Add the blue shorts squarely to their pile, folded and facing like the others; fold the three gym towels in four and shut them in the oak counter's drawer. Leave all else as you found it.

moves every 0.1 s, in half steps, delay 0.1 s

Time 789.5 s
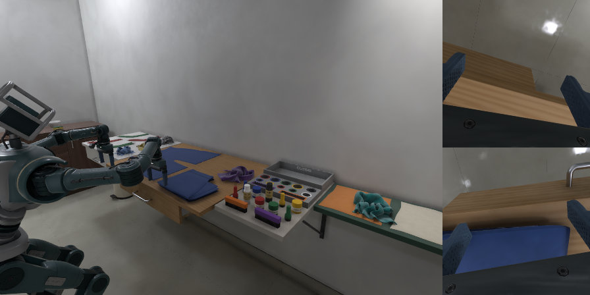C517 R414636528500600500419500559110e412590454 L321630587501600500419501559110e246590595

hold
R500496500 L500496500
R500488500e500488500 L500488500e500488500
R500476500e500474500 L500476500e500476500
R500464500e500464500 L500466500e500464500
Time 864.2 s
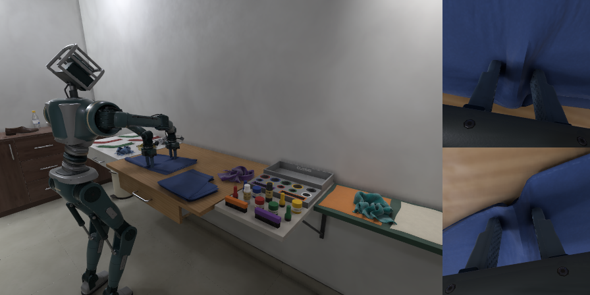C517 R407648661499600500579500438036e410566591 L376647620500600499579499439035e312565650

L498508502500500500500
hold
R500512498498500500494 L498508502500500502495
hold
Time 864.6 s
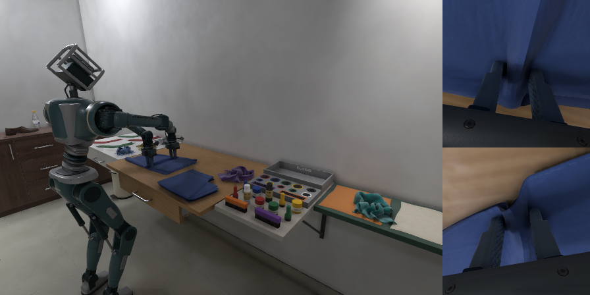C517 R407648661500600500579501438030e410566591 L376647620501600500579499439030e312565650

R500510498
L498510502
R500510498500500500495 L498510502500500500494
hold
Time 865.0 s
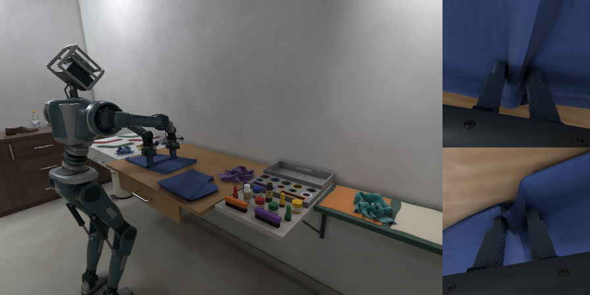C517 R407648661500600500579500438021e410566591 L376647620500600500579500439021e313565650

L498508502
R500512498
R500512498498500500494 L498508502500500502494
R500510498
L498510502
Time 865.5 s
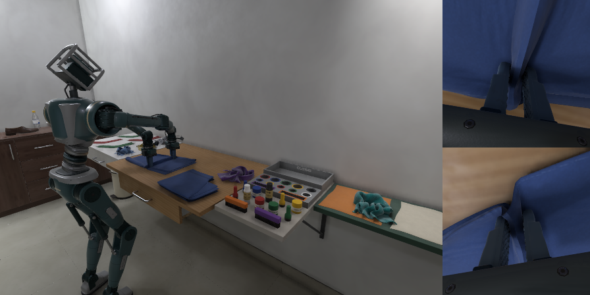C517 R407649661500600500578500438017e410566591 L376647620501600500579499439016e312565650

hold
R500512498500500500494 L498508502502500502495
hold
R502510498
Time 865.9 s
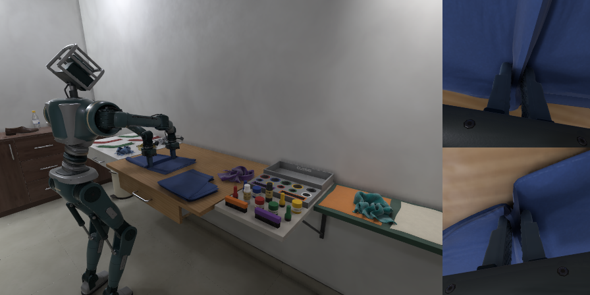C517 R407649661500600500579500438012e410566591 L376647620500600500579500438012e312565650

hold
R500510498498500502496 L500508502500500500495
hold
R500510500500500500500
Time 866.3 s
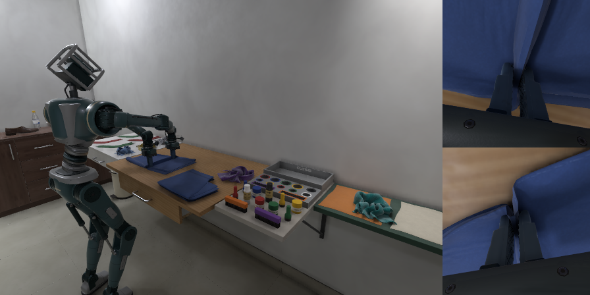C517 R407649660499600500579500438008e410566591 L376647620500600500579500438009e313565650

hold
L498510502500500502495
hold
L498508502
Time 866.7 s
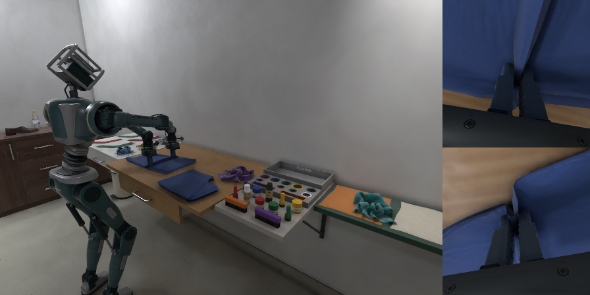C517 R407649661500600500579500438008e410566591 L376647620500600500579500438008e313565650

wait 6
L498510500
hold
hold
R500512500 L498508502
hold
R500510500
hold
hold
L498510500
hold
hold
L498508502
hold
hold
hold
hold
hold
L498510500
hold
hold
L498508502
hold
hold
hold
hold
L498510500
hold
hold
L498508502
hold
hold
hold
hold
L498510500
hold
hold
L498508502
hold
hold
hold
hold
L498510500
hold
hold
R500506500 L498506500
R500502500 L498502502
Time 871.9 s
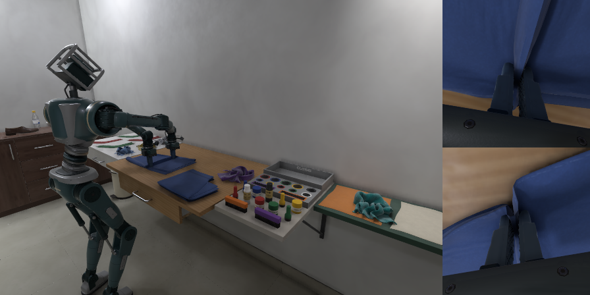C517 R407649661500600500579500438008e410566591 L376647620500600500579500438008e313565650

R502496500 L500496502
R502490500 L500490500
R500484500 L498484500
R500480500 L498480500
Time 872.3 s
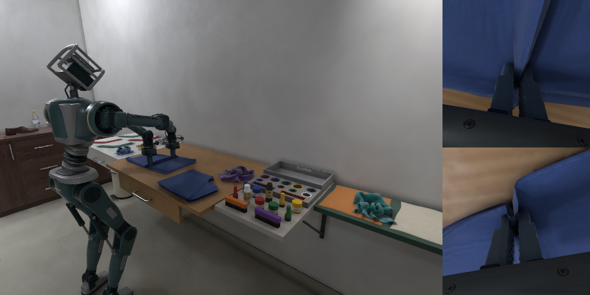C517 R407647660499600500579500438008e411566591 L376646620500600500579500438008e313565650

R502474502 L500476498
R502470502 L500470498
R500466500 L500466500
R500462500 L500464500
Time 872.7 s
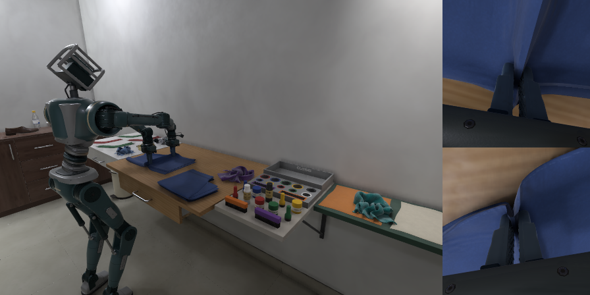C517 R408642660500600500579500438008e412563590 L376641620500600500579500438008e312561652

R500458500 L500458500
R500454500 L500454498
R500450500 L500450498
R500446500 L500446500
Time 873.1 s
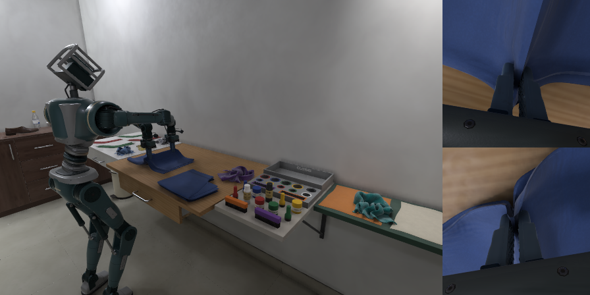C517 R407633660500600500579500438008e414558589 L376632620500600500579500438008e311556653

R500442500 L500444500
R500444502 L500446498
R500464500 L500464498
hold
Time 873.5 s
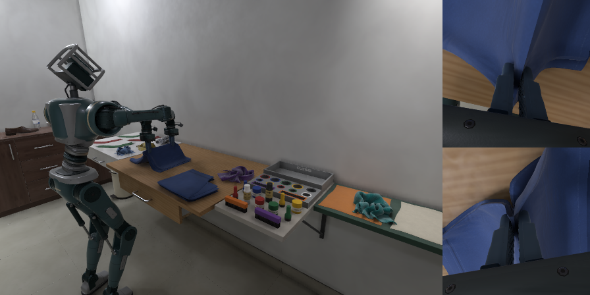C517 R407621660500600500579500438008e415552587 L376620620500600500579501438008e311550654

hold
hold
R500472502 L500474500498498500500
R502446502 L500448500
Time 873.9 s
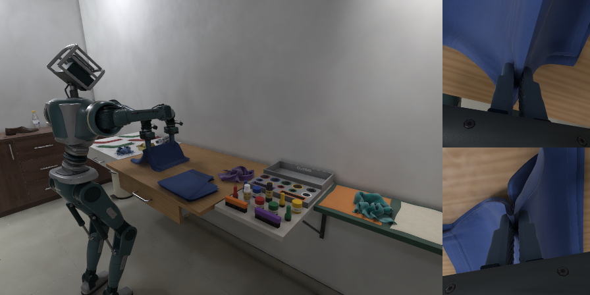C517 R407620660499600500579500438008e416551587 L376618620499600500579501438008e310549654

R502434502 L500436500
R500438500 L500440498500500500500
R500440500 L500442498
R500442500 L500444498
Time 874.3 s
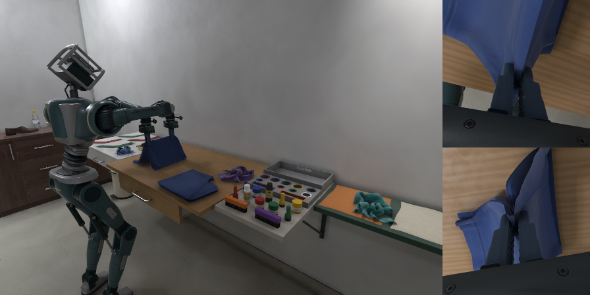C517 R407609661500600500579500438008e416545587 L376608620500600500579500439008e309543655

R500444500 L500448500
R502448500 L500450500
R502450500 L500452500
R500452500500498500500 L500454498
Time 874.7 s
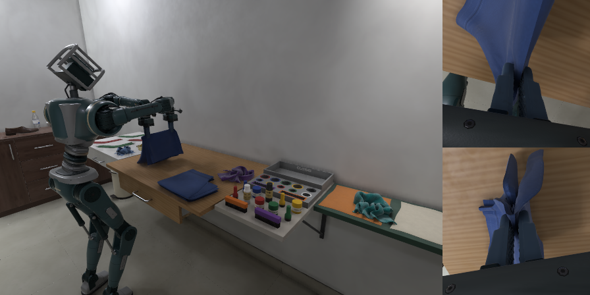C517 R408595661500600500579500438008e415540586 L376595620500600500579500439008e309537654

R498454500 L500456498
R500458500 L500458498
R502462500500500498500 L500462500500498500500
R500464500 L500464500498500500500
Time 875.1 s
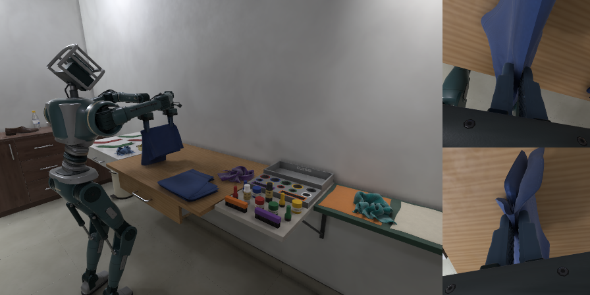C517 R408585660499600500579500439008e414535586 L376585620500600500579500439008e308532653

R500464500500508500500 L496466501498508500500
R502464498500516500500 L493466507500514500500
R505468495500518500500 L488466510500518500500
R507470493500518500500e499478492 L484468514500518500500
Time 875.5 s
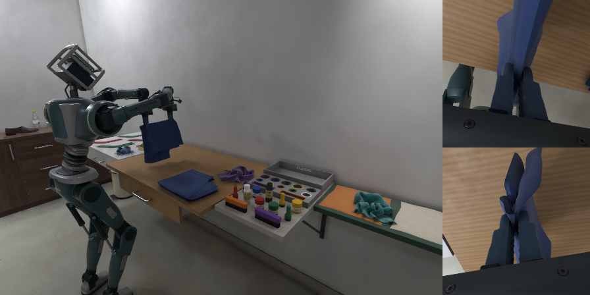C517 R408579660500600500577500436008e413532586 L376579621500600499577500436008e307529653

R507472491500518500500 L479472517500518500500
R507472491500518500500 L477474519500518500500
R505478491500520500500 L477478521500518500500
R505484493500520500500 L477482521500520502500
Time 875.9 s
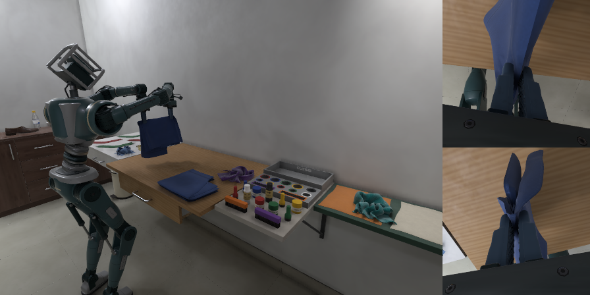C517 R409572659500600500566500425008e413528585 L372572625500600500566500425008e303526656

R503488492500520500500 L477488521500522502500
R501488492500524500500 L476490523500524500500
R497490492500526500500 L476492527500526500500
R496492489500526500500 L476492529498526502500
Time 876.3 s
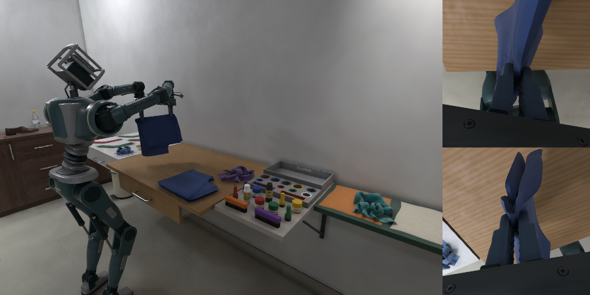C517 R410569657500600500553500415007e414526583 L367569629500600500554500416008e298526659

R496494489500526500500 L475494531498526502500
R496494489500524500500 L475494533500526500500
R494496489500524500500 L475496533500526500500
R494496487500526500500 L475498531500526502500
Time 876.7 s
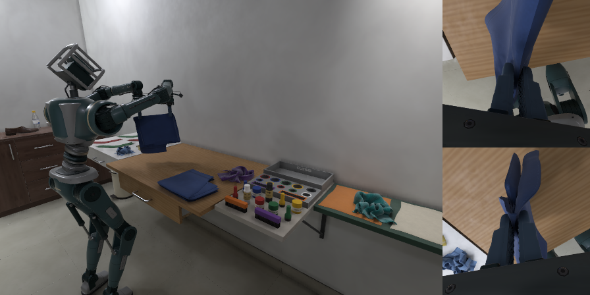C517 R409567655500600500536500407007e415525581 L362567636500600499536499407007e292527663

R494498489500526500500 L477498531500526502500
R492498489500524500500 L477498533500524500500e472494510
R487500490500524500500 L477500533500524500500e466488509
R485500490500524500500 L479500533500524500500e471490508
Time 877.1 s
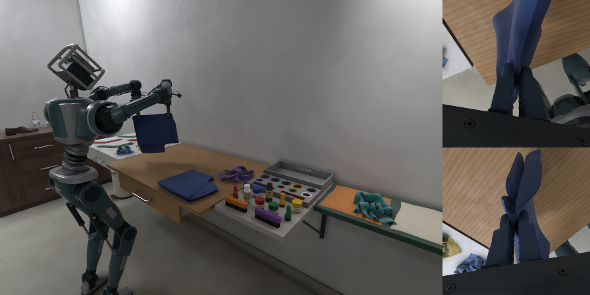C517 R407567652500600500518500402007e416525579 L357567643500600499518499402007e286528666

R485498490500524500500 L481498534500524500500
R485498490500524500500 L481498534500524502500
R485498492500524500500 L481500534502526502500
R485500492500524500500 L483500532502524500500
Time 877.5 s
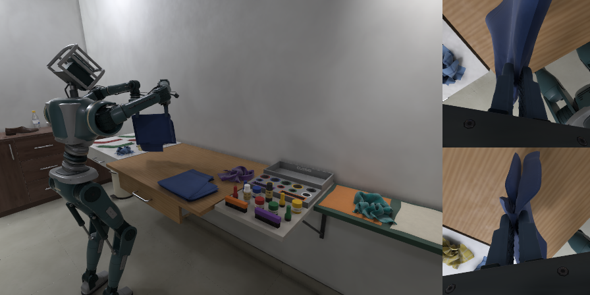C517 R404567650500600500499500400007e417524577 L353567651500600499500499400007e281527668

R485500492498522500500 L485500530500522500500
R483500491498520500500 L488500529500520502500
R483500491500520500500 L488500529500520502500
R485500492500520500500 L488498529500520500500
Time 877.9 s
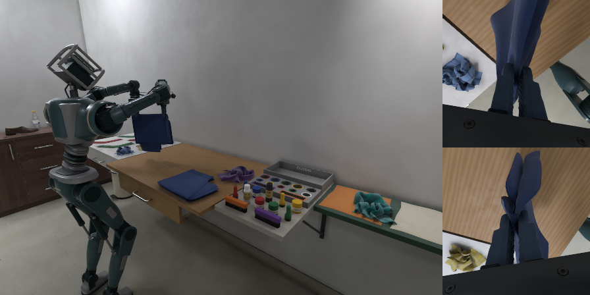C517 R400567648500600500483500401007e417523576 L350567657500600499483499401007e277529669

R485498492500518500500 L488498527500520500500e484494502
R483498493500518498500 L490500527502518500500e486482498
R483498493500520498500 L490500525502518500500e488490500
R483500493498520500500 L490498525500520500500e492500503
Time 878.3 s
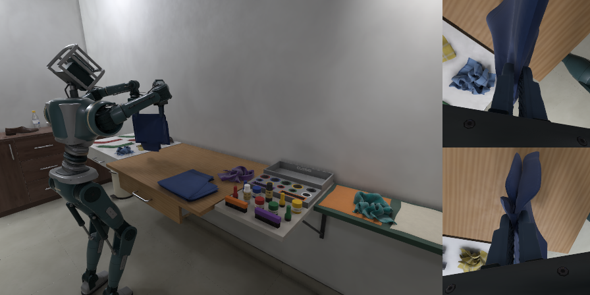C517 R396567647500600500469500405007e417522575 L348567663500600499469499405007e274528670

R483500493498518500500 L492498525500520502500e494502501
R485500494500516500500 L495500521502518502500
R490500497500512500500 L496500514502510500500
hold
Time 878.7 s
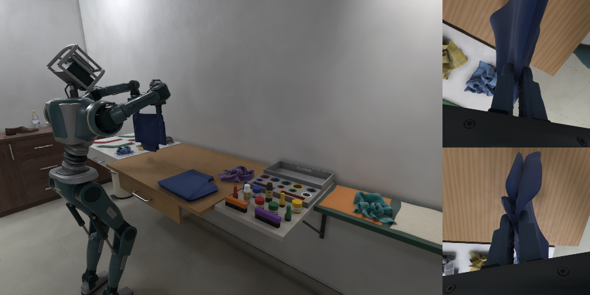C517 R392567646500600500456500410007e417521575 L347567668499600499456499410007e273528670

L500498502
hold
hold
B499499499
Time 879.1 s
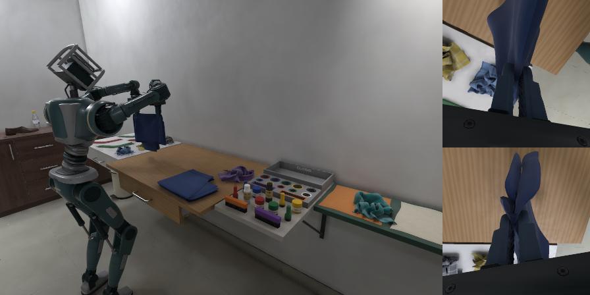C517 R392567646500600500454500411007e417521575 L346567669500600499455499411007e273529670

B497496499
B495492498
R503498496 B493489496
B491487495
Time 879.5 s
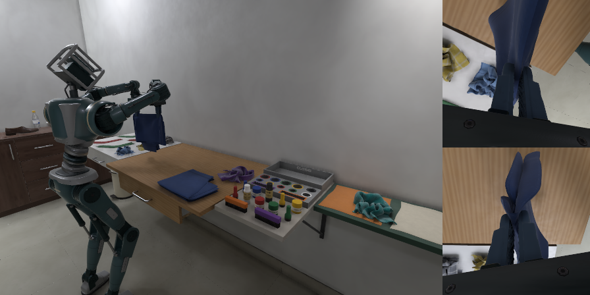C517 R393567644500600500453500412007e417521573 L347567667500600499454499411007e274529668

B489484494
B487480493
B485477492
B484475492
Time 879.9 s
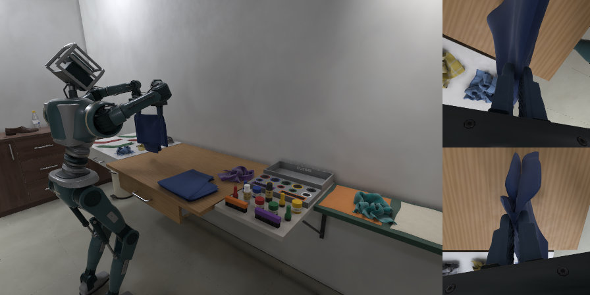C517 R397567634500600500452500412007e421521563 L353567659500600499453499412007e279529661

B482473491
B481471490
B479469489
B478467488
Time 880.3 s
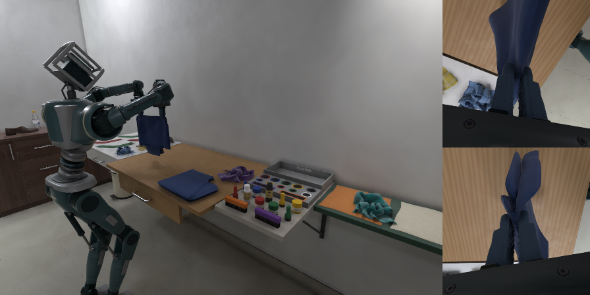C517 R406567619500600500449500414007e427521548 L362567644500600499450499413007e288529649

B477466488
B476464487
B475463487
B474462487
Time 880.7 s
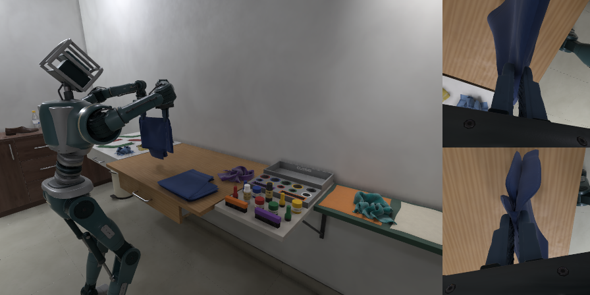C517 R415567599500600500446500416007e434521527 L372567626500600499447499415007e299528634

B474461487
B474461486
B474461486
B474461486
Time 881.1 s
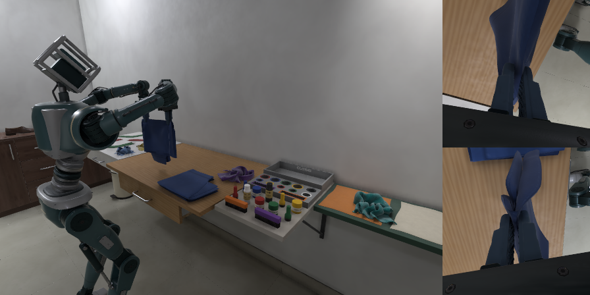C517 R425567575500600500443500418007e441521503 L383567604500600500444500417007e310528615

B474461486
B474462487
B475463487
B476464487
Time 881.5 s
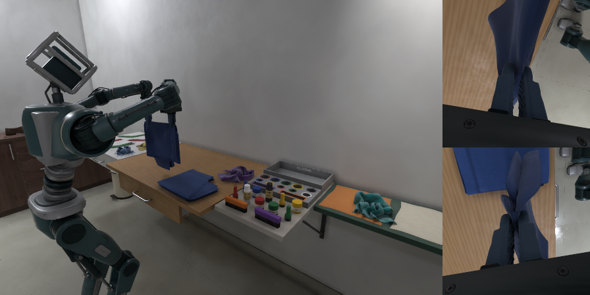C517 R434567552500600500439500420007e447521478 L394567582500600500440500420007e321528596

B477465488
B478467489
B479469489
B480471490
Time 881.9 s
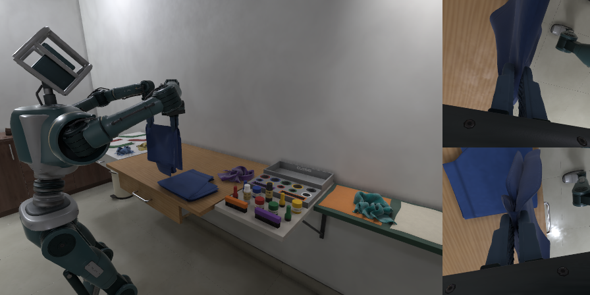C517 R442567530500600500437500423007e452521456 L402567562500600500437500422007e330528579

B482473490
B484475491
B486478492
B487481494
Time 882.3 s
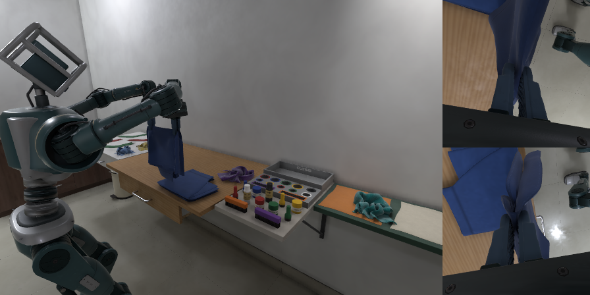C517 R447567513500600500434500425007e455521439 L408567546500600500435500424007e337528565

B489484495
B491486495
B493489496
B495493497
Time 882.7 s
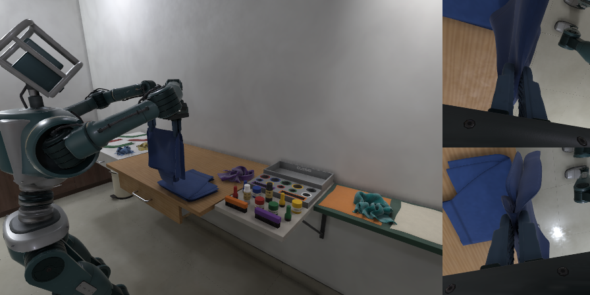C517 R450567502500600500433500426007e457521428 L412567536500600500434500425007e341528556

B497496499
hold
hold
hold
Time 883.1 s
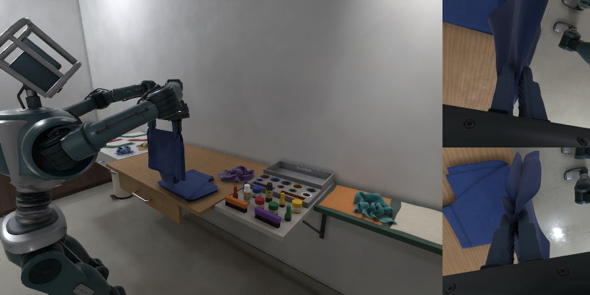C517 R450567499500600500433500426007e457521425 L413567533500600500433500425007e342528553

hold
hold
R500498500500500500500 L500498500500500500500
hold
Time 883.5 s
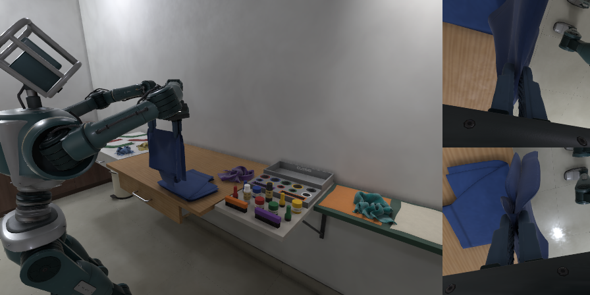C517 R451567499500600500433500426007e457521425 L413567533500600500433500425007e342528554

hold
hold
hold
hold
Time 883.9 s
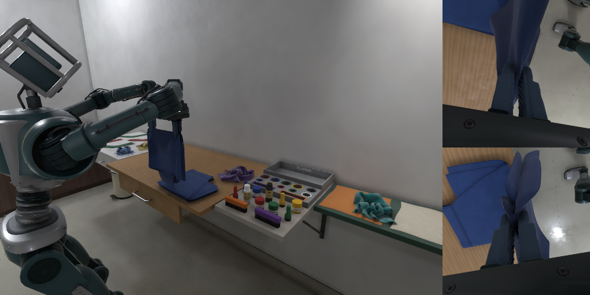C517 R450567499500600500433500426007e457521425 L413567533500600499434499425007e342529554

hold
hold
hold
hold
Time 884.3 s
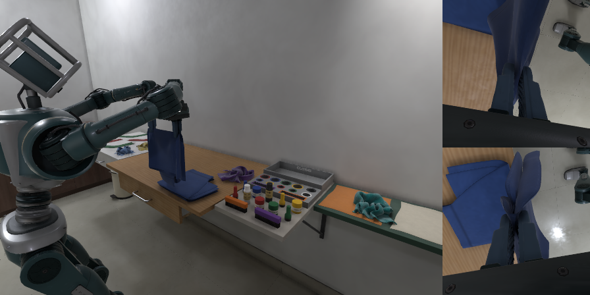C517 R450567499500600500433500426007e457521425 L413567533500600499434499425007e342528554

hold
hold
hold
hold
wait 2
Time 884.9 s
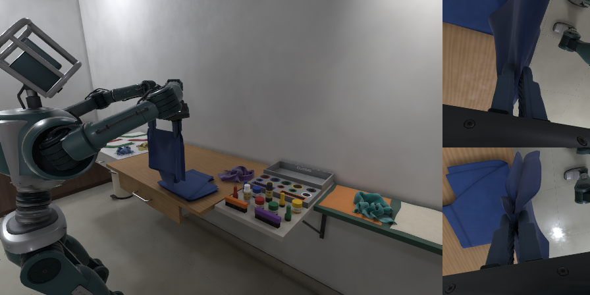C517 R450567499500600500433500426007e457521425 L413567533500600499434499425007e342528554

hold
hold
R515500518505500495500 L513502518505500497500
R529502537509500491500 L527502538509500493500
R534504545509500491500 L533502547511502492500
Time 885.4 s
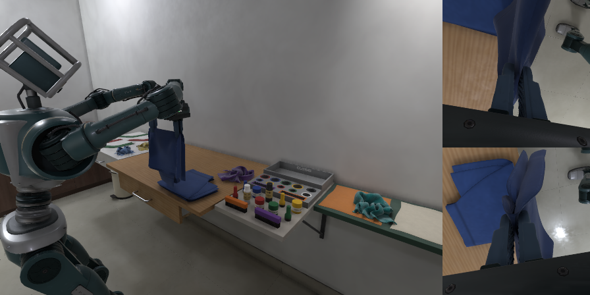C517 R453567502502600503433503426007e457521426 L415567536502600501434502425007e342529553

R536502546510500489500 L534502545514502490500
R534502543512500490500 L532502543514500490500
R534502543512498490500 L532502545512500490500
R534502543512498490500 L532502543512500490500
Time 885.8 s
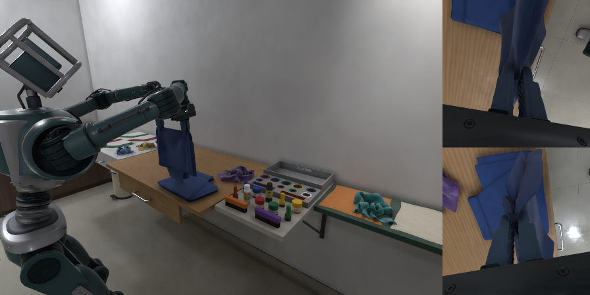C517 R460568512509599510434513426007e455522431 L422568545509599510434513426007e344529552

R532502541512500490500 L532504543512500490500
R531502539512500490500 L530504541514500490500
R531502539512500490500 L528502541514500490500
R531502539512500490500 L529502539512500490500
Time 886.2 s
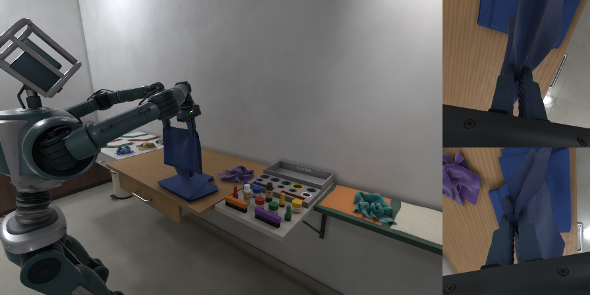C517 R467568520516597518435524427007e454523436 L429568554516597518436524427007e346529552

R531502537512500490500 L529504539512500490500
R529504535512500488500 L529504537514500490500
R527504534512500490500 L527502534514500490500
R528502532511500492500 L525502534511500492500
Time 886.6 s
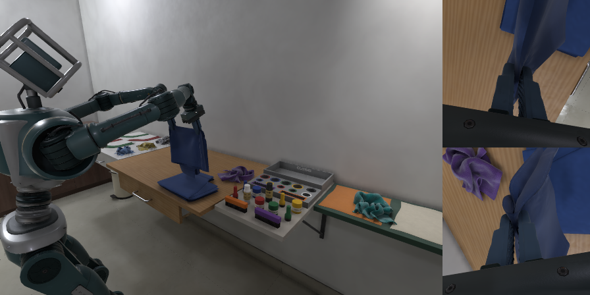C517 R472569527522594525437533429007e453525440 L435569561522594525438533429007e348530551

R526502532509500491500 L525502534509500493500
R526504530507500491500 L526504532509502493500
R526504530507500491500 L524504530509500491500
R524504530509500493500 L522504530509500491500
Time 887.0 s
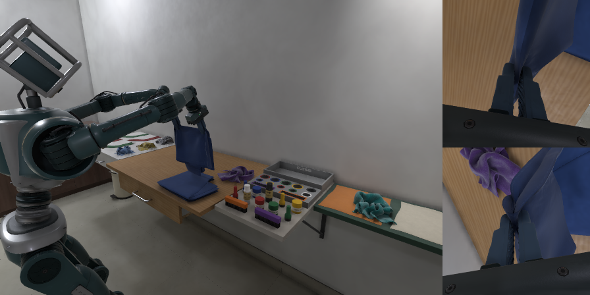C517 R478570534528591531440542432007e451527444 L440570568527591531440541432007e351532550

R524504528509500493500 L524504530509500493500
R524504526509500493500 L524504528509500493500
R524504526509500493500 L522504528509500493500
R523504526507500491500 L520504527509500493500
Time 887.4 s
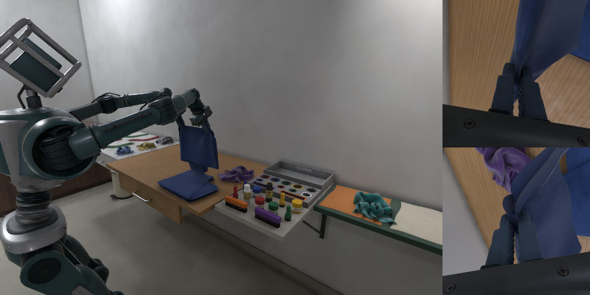C517 R483571541532587537442549435007e450530448 L446571574532587536442549434007e353533548

R523504526507500491500 L522506528509500493500
R523506526509500493500 L523506526509500493500
R523506524509500493500 L521506525509500493500
R521506521507500493500 L521506523509500491500
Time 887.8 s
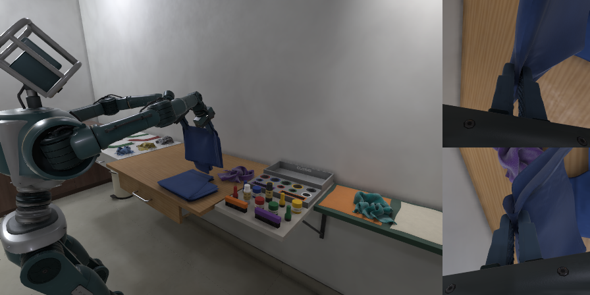C517 R489573547537583542445556438007e448533452 L451573580537583542445556438007e356535546

R519504521507500491500 L519506523509500491500
R519506521509500491500 L519506523509500493500
R519506519509500493500 L519506521509500493500
R521506519507502493500 L517506519509500493500
